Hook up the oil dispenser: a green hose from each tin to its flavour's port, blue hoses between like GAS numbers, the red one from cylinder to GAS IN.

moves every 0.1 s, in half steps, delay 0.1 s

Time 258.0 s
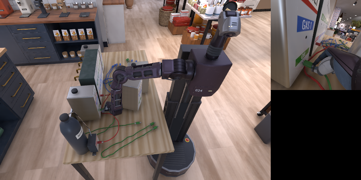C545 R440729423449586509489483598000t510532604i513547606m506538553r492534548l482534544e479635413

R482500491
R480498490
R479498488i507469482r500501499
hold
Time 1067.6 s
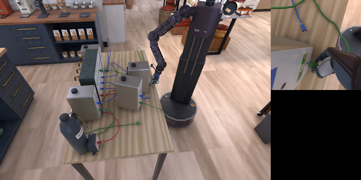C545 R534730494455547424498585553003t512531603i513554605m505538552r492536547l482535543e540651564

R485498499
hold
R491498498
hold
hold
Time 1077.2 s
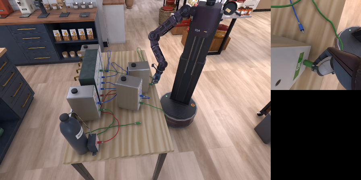C545 R536729494455547424499585553000t511534603i513547606m506538553r492535548l482533544e540652564

hold
R481498496
R485500497
R483500497
R481500497
R479498498
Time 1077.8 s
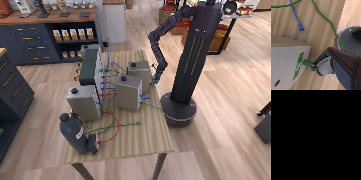C545 R536730494455547424498585553000t511534603i513546606m506538553r492535548l482533544e541652564

hold
R477496496
R475496495
hold
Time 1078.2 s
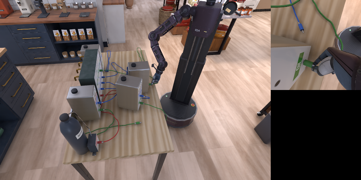C545 R536730494455547424498585553000t511534603i513546606m506538553r492535548l482533544e540652564

hold
hold
R491496498
R500498498
R508500500
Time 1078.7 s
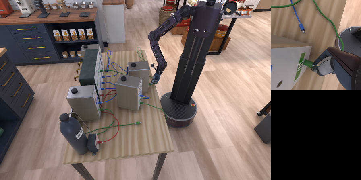C545 R535730494455547424498585553000t511534603i513547606m506538553r492535548l482533544e540652564

R515500501
R510500500
R506498499
R500496500
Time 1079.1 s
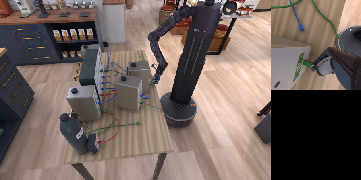C545 R536730494454546424498585553000t511534603i514546606m506538553r492535548l482533544e541652564

R498496498i507469482r500501500l500501500
R498498500t504519491i504478488m500500502r500500501l500500501
R500498500t503501499i501497497m500498504r500500503l500500503
R502498500t502488501i499511499m500499508r500499507l500499504
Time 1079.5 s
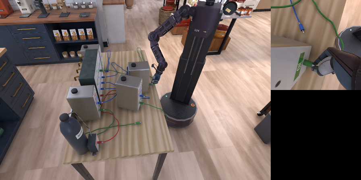C545 R536730494454546424498585553000t511534603i514546606m506538553r492535548l482534544e541652563

R504498501t502485501i499513499
R506500501t501484501i499513500r499499505
R509500502t500493500i499507500m500500502r499500503l500500501
R509498504i500501500r499500503l500500501
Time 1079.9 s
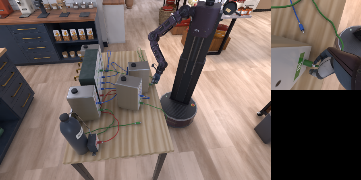C545 R536730494454546424498585553013t513521604i513558605m506536561r492534554l482533547e541652564

R508494509r500500503l500500501
R509490515t500501500l500500501
R512486520500498502500r501500500l500500501
R515484524500492502500r500500498l501500501
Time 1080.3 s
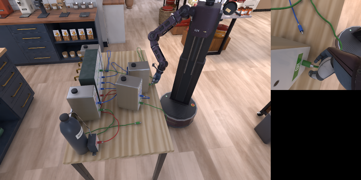C545 R537729496454546424497585553016t513519604i513559605m506536562r491534558l482533549e540652565

R515484526503486506500r500500498
R514482530505478507500
R514478530506472511500l500500501
R512478530507462515500
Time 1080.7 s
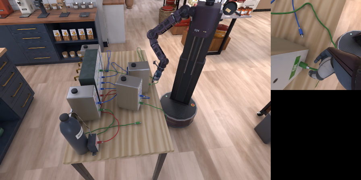C545 R540726501460546421490583554015t513520604i513559605m506536562r492534556l482533549e538649570

R509480527507454517500
R506482523506446521500
R504482520506440523500
R501484516505436526500
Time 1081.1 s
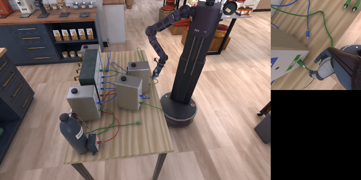C545 R542722506480547414464578551015t513520604i513559605m506536562r492534556l482533550e535644576

R499484516501434528500
R499484516499434529500
R499484516499434527500
R493486516499436529500
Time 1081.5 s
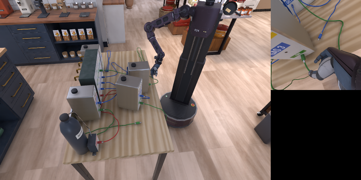C545 R543718510511548413431567528015t513520604i513559605m506536562r492534556l482533550e532637581

R489490516500438531500
R487492517500438533500
R483496518501440535500
R479498516499442539500
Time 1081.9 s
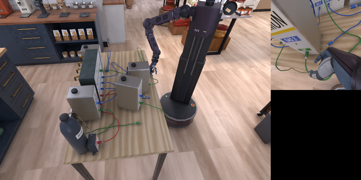C545 R542716513538553424414550492015t513520604i513559605m506536562r492534556l482533550e530631586

R475500517498444541500
R474502515498446541500
R474504515496448542500
R476504515495454538500
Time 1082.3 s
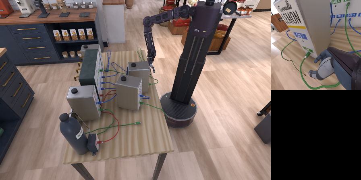C545 R537717518548565441413525457015t513520604i513559605m506536562r492534556l482533550e530628589

R482504512494460532500
R485502509493468526500
R491502506494474520500
R495502505494480513500
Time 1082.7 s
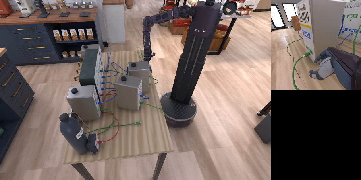C545 R532718521547574452426504432015t513520604i513559605m506536562r492534556l482533550e530628590

R496500503496486509500
R498500502497492505500
hold
hold
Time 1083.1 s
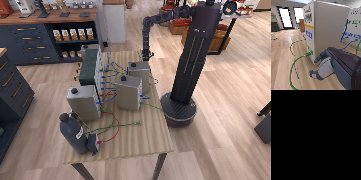C545 R531719522547576455434496425015t513520604i513559605m506536562r492534556l482533550e530629589

hold
hold
hold
R502498498
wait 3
B502497499
B506487496
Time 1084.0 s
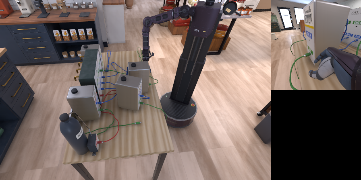C545 R531719522547576455434496425015t513520604i513559605m506536562r492534556l482533550e530629589

R500500498 B511473493
R494504499500500500500 B515462490
B518458488
B517459488
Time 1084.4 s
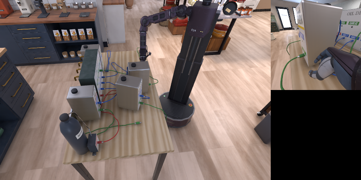C545 R520718524546576454433496426015t513520604i513559605m506536562r492534556l482533550e520629592

B514466491
R511494496 B509478494
hold
hold
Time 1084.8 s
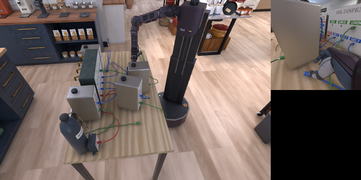C545 R501719529545576453431496428015t513520604i513559605m506536562r492534556l482533550e505629596

hold
hold
hold
hold
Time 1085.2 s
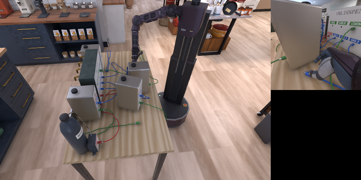C545 R503718529544576453431496428015t513520604i513559605m506536562r492534556l482533550e505629597

hold
hold
hold
hold
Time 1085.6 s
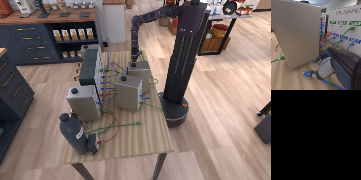C545 R502719529545576453431496428015t513520604i513559605m506536562r492534556l482533550e505629596

hold
R502504500
R502508498
R502514498
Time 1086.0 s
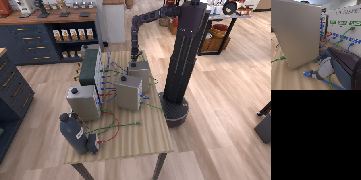C545 R502719529545576453431496428015t513520604i513559605m506536562r492534556l482533550e505629596

R502520498
R500528500
R500532500502500498500
R500534500
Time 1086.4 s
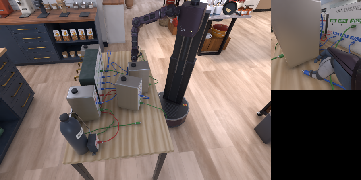C545 R502723529545576453431496428015t513520604i513559605m506536562r492534556l482533550e505632594

R500532498
R500528500500500500500
R500524500
R500518500
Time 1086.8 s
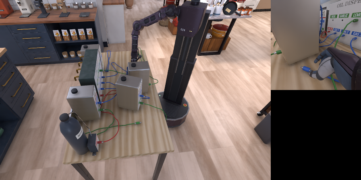C545 R502729529546575453431497428015t513520604i513559605m506536562r492534556l482533550e507638591

R500512500
R502506500
hold
R502500498
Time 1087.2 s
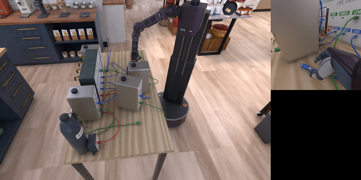C545 R501732529546575453431497428015t513520604i513559605m506536562r492534556l482533550e508640589

hold
hold
R508504488
R514510479
R522518467500502500500
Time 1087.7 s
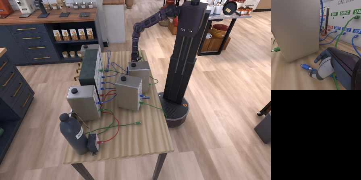C545 R502733528546575453431497428015t513520604i513559605m506536562r492534556l482533550e508641588

R524524465
R517528474
R508526488
R504522497
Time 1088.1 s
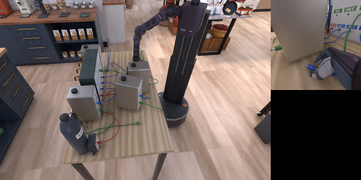C545 R506738522546575453430497428015t513520604i513559605m506536562r492534556l482533550e511646584

R504514499
R504508499
Rt497500500
Rt498508499i501492499r500500499l500500499
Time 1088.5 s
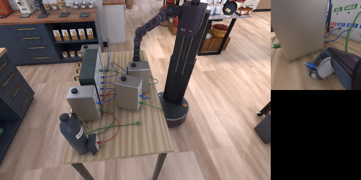C545 R505740522546575452430497429015t515520604i513559605m506536562r492534556l482533550e512649583

Rt499519495i502481495m500500498r500500497l500500498
Rt501530489i504472489m500500497l501500498
Rt501527489i504476489l501500498
Rm500500497r500500498l501501498
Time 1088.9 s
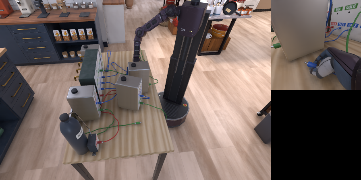C545 R506740522546575452430497428003t516528603i514550603m506536560r492534553l482533548e512649582

R502500502m500500497r500500498
R502494502t500524489r500500498l500500498
R502482502m500500497r500500498l500500498
R502468500t499517493i503484494r500500498
